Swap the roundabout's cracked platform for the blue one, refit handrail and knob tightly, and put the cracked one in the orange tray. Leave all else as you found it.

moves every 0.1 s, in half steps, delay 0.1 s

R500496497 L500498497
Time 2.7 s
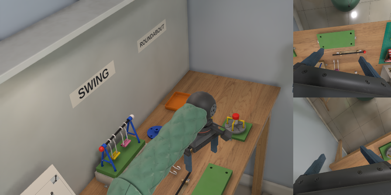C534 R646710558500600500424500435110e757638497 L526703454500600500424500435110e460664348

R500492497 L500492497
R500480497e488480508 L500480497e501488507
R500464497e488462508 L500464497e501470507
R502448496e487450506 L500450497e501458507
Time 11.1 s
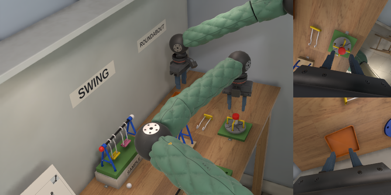C534 R520719595500600500442500419041e632613556 L573717538500600500593500464044e491669442

L499530493
L499536493
L499532496
L500522497
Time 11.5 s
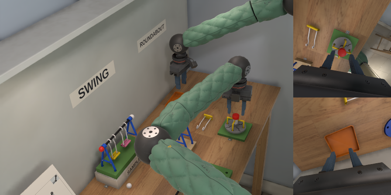C534 R520719595500600500442500419041e632613556 L572723537500600500593500464044e490673442

L500514497
L500506497
L500502497
L500498497
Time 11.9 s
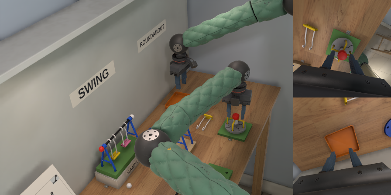C534 R520719595500600500442500419041e632613556 L572727537500600500593500464044e490675441

hold
hold
L500496497501500502473
hold
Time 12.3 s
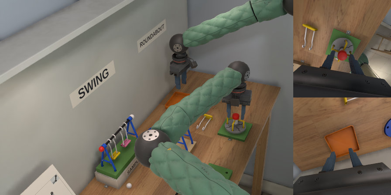C534 R520719595500600500442500419041e632613556 L572727537500600500593500464044e490676441

hold
hold
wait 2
L502496499502496499500
L502496499502486499500e508504506
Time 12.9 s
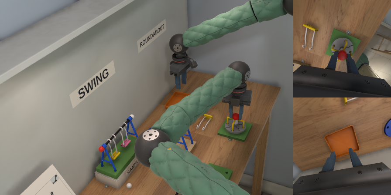C534 R520719595500600500442500419041e632613556 L572727537500600500593500464027e490675441

Re481514506 L502496499500472500500
L500496500500460500500e508506506
R503500497 L501496502502446499500
L501496502502432499500
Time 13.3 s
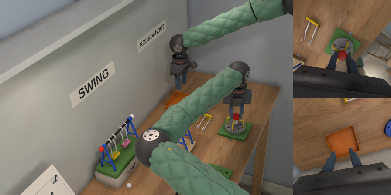C534 R521719595500600500442500419041e631613557 L572727537500600500599500484027e490675441

L500496500502418499500e504508505
L500496500502400499500
L500496500501390502500
L498496501501386502500
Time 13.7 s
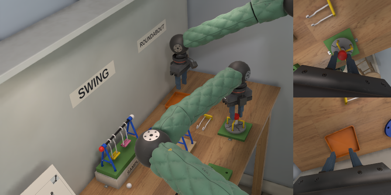C534 R521719595500600500442500419041e632614556 L573727537500600500590500545027e490676442

L497496500503386500500e507512505
L497496500503386500500
L497496500500386500500e505510503
L496496498500384500500
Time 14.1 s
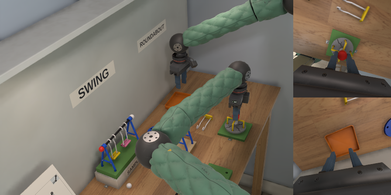C534 R521719595500600500442500419041e632612556 L573727537500600501531499595027e491677441

L496496498500384500500
L497496497500384500500e508512506
L496496495500386500500
L496496495498386501500
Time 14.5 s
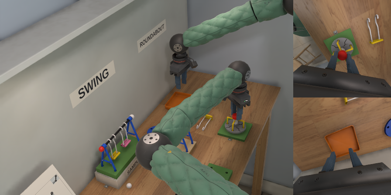C534 R521719595500600500442500419041e632613556 L573727538500600501452500588027e491679442

L498496494498388501500e505510503
L498496494498388501500
L498496494500386500500
L499496493499384498500
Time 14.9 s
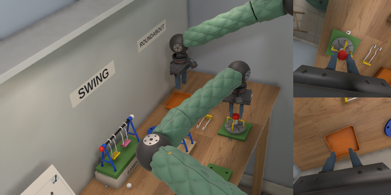C534 R520719595500600500442500419041e632613556 L573727538500600501404500526027e491680442

L499496493499386498500e505514503
L499496493499386498500
L502496493499384498500
L502498493499386498500
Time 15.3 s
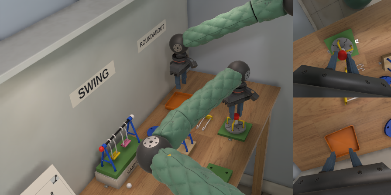C534 R520719595500600500442500419041e632613556 L572727538500600501414500449027e491682442

L502498493499386498500e510518505
L503496495499386498500
L503498495500410500500
L503498495500454500500
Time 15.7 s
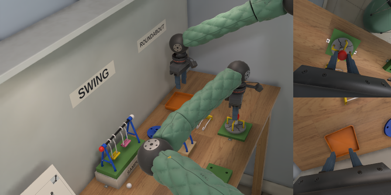C534 R520719595500600500442500419041e632612556 L572727538499600500477500403027e491685442

hold
hold
L505498496502500499510
hold
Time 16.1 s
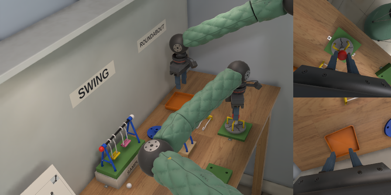C534 R520719595500600500442500419041e632613556 L572727538499600500487500401027e492686442

hold
hold
L500496497500504500500
L500496497500522500500
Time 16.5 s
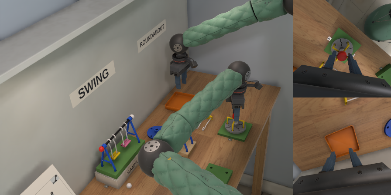C534 R521719595500600500442500419041e632613556 L573727537500600501487501401037e492686442

L500496497500548500500
L503496497500576500500
L503496497500594500500
L502496499500604500500e504488505
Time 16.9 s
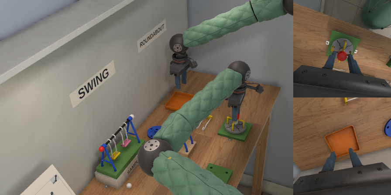C534 R520719595500600500442500419041e632613556 L573727538500600500449500414037e492685442

L500496497500606500500
L500496497500608500500
L500498497500610500500
L500498497500606500500e504490505
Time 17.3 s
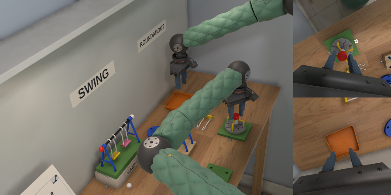C534 R521719595500600500442500419041e632613556 L573727538500600500404500473037e491683442

L500498497500606500500
L500496497500608500500
L500494497500606500500
L502496496501606502500e507498505
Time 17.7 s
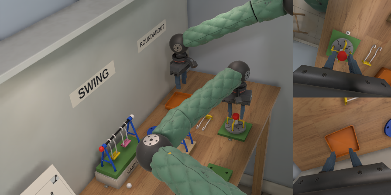C534 R520719595500600500442500419041e632613556 L573727538500600500411500546037e491680442

L502496496503608500500
L500496497502608499500
L500500497500610500500e503496503
L500498500500606500500
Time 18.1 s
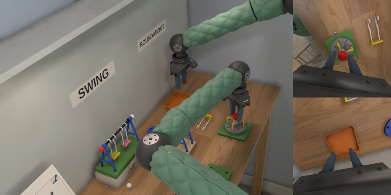C534 R521719595500600500442500419041e631612557 L573727537501600500468500595037e491679441

L502496499501608502500
L500494497500608500500
L500496494500606500500e505498503
L500496497500606500500
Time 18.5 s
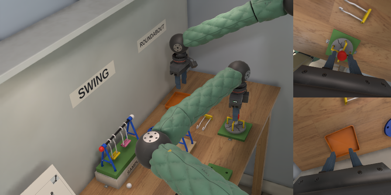C534 R521719595500600500442500419041e632613556 L573727538500600500543500590037e491677442

L500496497503610500500
L502500496502608499500
L500496497500608500500e505500506
R500494497 L502496499501606502500
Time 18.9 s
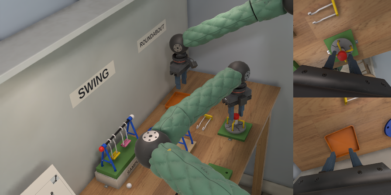C534 R520719595500600500442500419041e631612557 L573727537501600500594499534037e490676441

L502496499501600502500
L500494497500564500500
L500498497500526500500
L500498497
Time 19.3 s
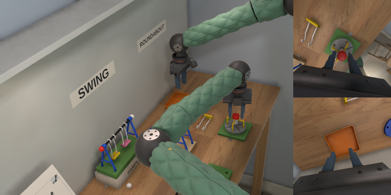C534 R520719595500600500442500419041e632613556 L573727538500600500598500478037e491675442

hold
L500496497500500500480
hold
hold
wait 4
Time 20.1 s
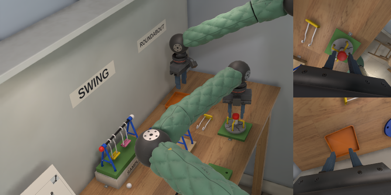C534 R520719595500600500442500419041e632613556 L573727538500600500597500477037e491675442

hold
L502498496500498500500
L502498496500494500500
L500498497500484500500
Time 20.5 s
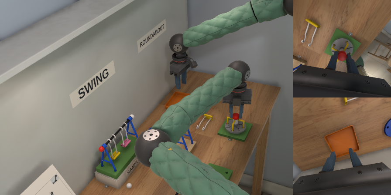C534 R520719595500600500442500419041e632613556 L573727538500600500598500478026e491675442

L500498497500464500500
L500498497500442500500
L500498497500416500500
L500498497500396500500e507512505
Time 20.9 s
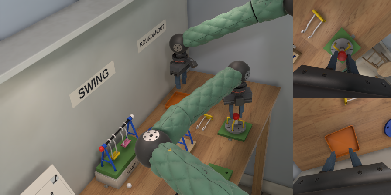C534 R520719595500600500442500419041e632613556 L572727538500600500600500509026e491676442

L500498497500386500500
L502498496500384500500e507510505
L500498497500382500500
L502498496500384500500e508512506
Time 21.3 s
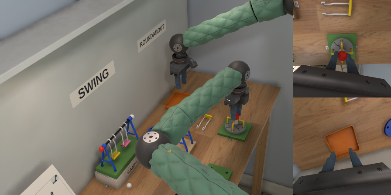C534 R520719595500600500442500419041e632613556 L572727538500600500563500577026e491677442

L502498496500384500500
L502498496500382500500e508512506
L500498497499384498500
L500498497500384500500e508514506
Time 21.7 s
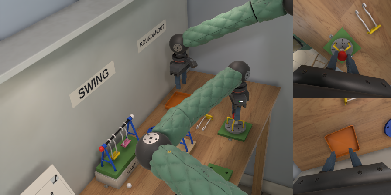C534 R520719595500600500442500419041e632613556 L572727538500600500485500599026e491678442

L500498497500386500500
L500498497500384500500e508512506
L500498497500382500500
L500498497500384500500
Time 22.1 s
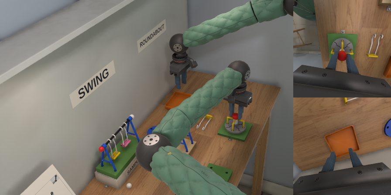C534 R520719595500600500442500419041e632613556 L572727538500600500418500557026e491680442

L500498497500384500500e507514505
L500498497500386500500
L500498497500386500500
L500498497500384500500e507516505
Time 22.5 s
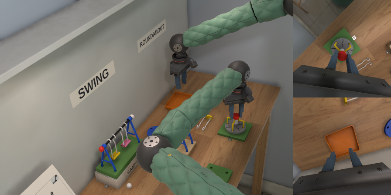C534 R520719595500600500442500419041e632614556 L573727538500600500402500479026e491682442

L500498497500384500500
L500498497500384500500
L500498497500386500500
L500498497500390500500e508518503
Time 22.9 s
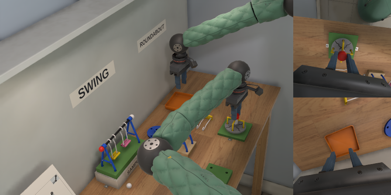C534 R520719595500600500442500419041e632614556 L573727538500600500449500414026e491684442

L500498497500430500500
hold
hold
hold
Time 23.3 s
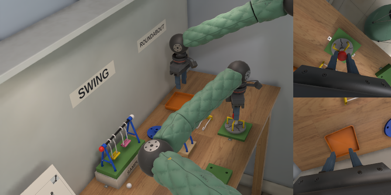C534 R520719595500600500442500419041e632613556 L573727538500600501488501401026e492686442

L500498497500500500510
hold
hold
hold
L502496496500504500500
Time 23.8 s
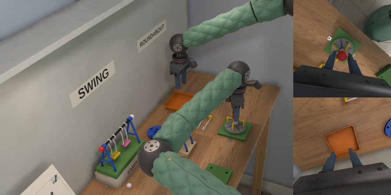C534 R520719595500600500442500419041e632613556 L572727538500600500488500401036e491686442

L502496496500524500500
L502496499500548500500
L502496499500576500500
L500496497500594500500e503490503
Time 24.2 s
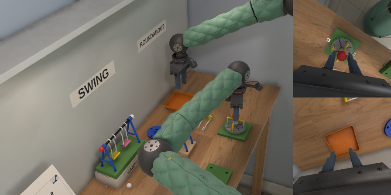C534 R520719595500600500442500419041e632613556 L572727538500600500472500404036e491686442

L500496497500606500500
L500496497500608500500
L502498496500606500500
L500496497500606500500e503492503
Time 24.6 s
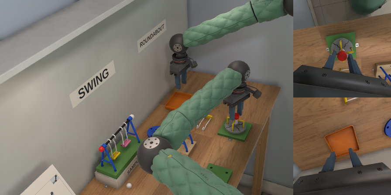C534 R520719595500600500442500419041e632613556 L573727538500600500416500446036e491683442

L500496497500610500500
L500496497500608500500
L503496497502608499500e507500505
L502496496502608499500
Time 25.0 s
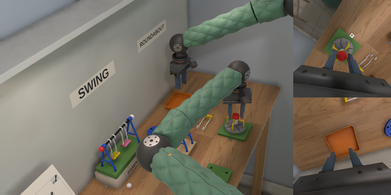C534 R520719595500600500442500419041e632614556 L572727538500600500402500519036e491681442

L500496497500606500500
L500500497500610500500e508500506
Re483518504 L500496500500608500500
L500496497503608500500e504494505
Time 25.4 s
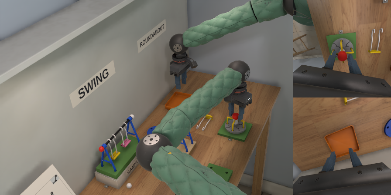C534 R520719595500600500442500419041e632613556 L573727538500600499443501582036e491680442

L502498496502608499500
L500494497500610500500
L500496497500606500500
L500498497503608500500e505500503
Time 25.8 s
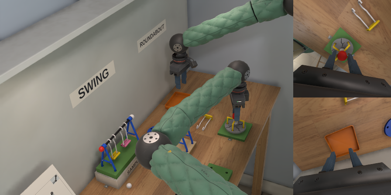C534 R520719595500600500442500419041e632613556 L573727538501600500516500599036e491678442

Re481514506 L500498497502608499500
L500496497500608500500e504498505
Re484526503 L502500496500608500500
L500490500503608500500
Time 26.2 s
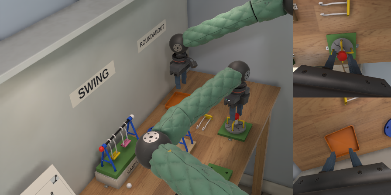C534 R521719595500600500442500419041e632614556 L573727537501600499580500560036e491677442

L500492497502608499500
L500502494500600500500
L500498497500566500500
L502496499500526500500
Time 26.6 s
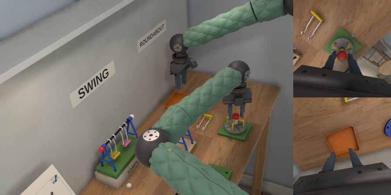C534 R520719595500600500442500419041e632613556 L572727537500600500599500489036e490676442

hold
hold
L502498496500500500480
hold
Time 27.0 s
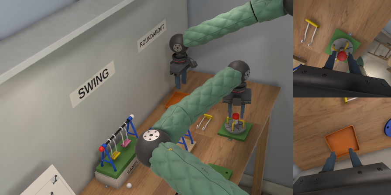C534 R520719595500600500442500419041e632613556 L573727538500600500598500478036e491676442

L500496497
hold
hold
L500496497501494502500
L500496497501484502500
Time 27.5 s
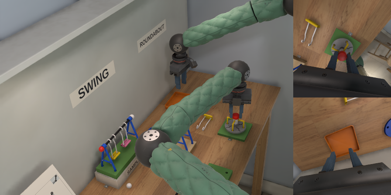C534 R520719595500600500442500419041e632613556 L572727538500600500598500478026e491676442

L500496497500464500500
L500496497500442500500
L500496497500416500500e507508505
Re482518507 L500496497501394502500
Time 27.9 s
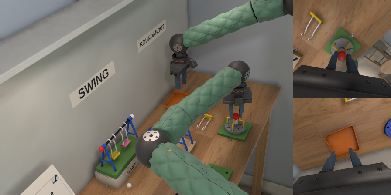C534 R520719595500600500442500419041e632613556 L572727538500600500600500501026e491677442

L500496497501384502500e508508506
L500496497500384500500
L500496497500384500500e508508506
L500496497500382500500
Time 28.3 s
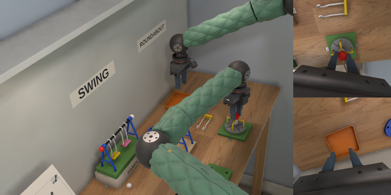C534 R520719595500600500442500419041e632613556 L573727538500600500571500571026e491677442

L500494497500384500500e508510506
L500494497500384500500
L500494497500384500500e508510506
L502494496500384500500
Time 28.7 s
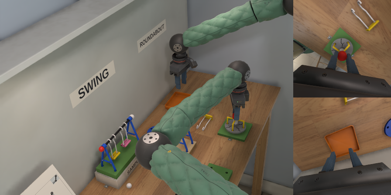C534 R520719595500600500442500419041e632613556 L573727538500600500496500600026e491679442

L502494496500386500500e509510508
L502494496500384500500
L500494497499384498500e507512505
L500494497499384498500
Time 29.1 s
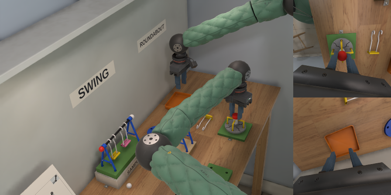C534 R520719595500600500442500419041e632613556 L573727538500600501424499565026e491680442

L500494497500384500500
L502494496500384500500e505512503
L502494496500384500500
L502494496500384500500
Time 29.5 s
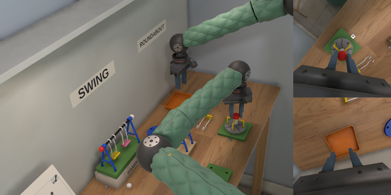C534 R520719595500600500442500419041e632613556 L572727538500600500401500489026e491681442

L502492496500384500500
L502492496500382500500e510520505
L502492496502386499500e507514505
L502492496502392499500e505512503
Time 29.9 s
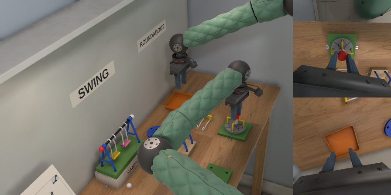C534 R520719595500600500442500419041e632613556 L572726538500600500441500420026e491684442

L502492496500432500500e508516503
L502492496500470500500e510512505
Le507506505
hold
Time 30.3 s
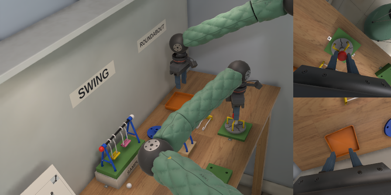C534 R520719595500600500442500419041e632613556 L572726538500600500488500401026e492685442

hold
L500496497500500500500
hold
hold
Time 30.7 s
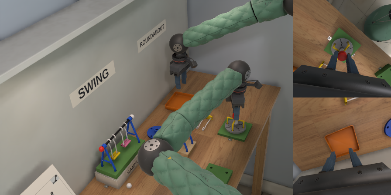C534 R520719595500600500442500419041e632613556 L572726538500600500489500401026e492685442

hold
L500496497500500500510
hold
L500494497502502499500
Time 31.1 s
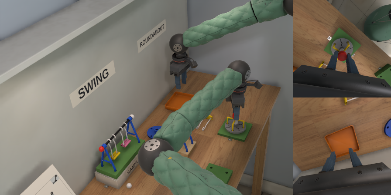C534 R520719595500600500442500419041e632613556 L572726538500600500489500401034e492685442

L500494497
L500494497500502500500
L500496497500518500500
L502496499500542500500
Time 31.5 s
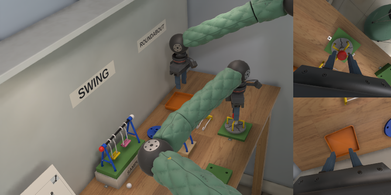C534 R520719595500600500442500419041e632613556 L572726538500600500487500401036e492685442

L500498497500572500500
L500498497500594500500
L500496497500604500500e503488503
L502496499500608500500
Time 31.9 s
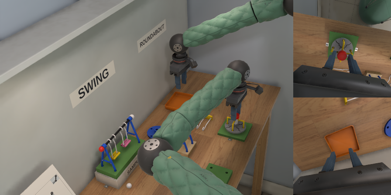C534 R520719595500600500442500419041e632613556 L572726538500600500438500422036e491685442

L502496499500608500500
L502498496500610500500
L500496497502608499500e501494502
L500498497502608499500
